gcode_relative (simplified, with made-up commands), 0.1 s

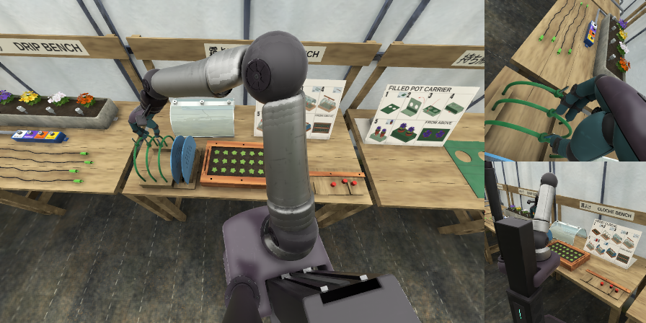R 491 383 274, 0 0 -100, 32 95 0, 27, tips 15 26 124, 24 68 125, 6 68 125, -10 40 66, -21 39 60. Base. Camera 9 140 787, 50 -11 -86, -21 -98 0

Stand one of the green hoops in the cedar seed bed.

G91 G1 X0.5 Y-0.1 Z-1.8 A0.0 B0.0 C0.3 S27.2
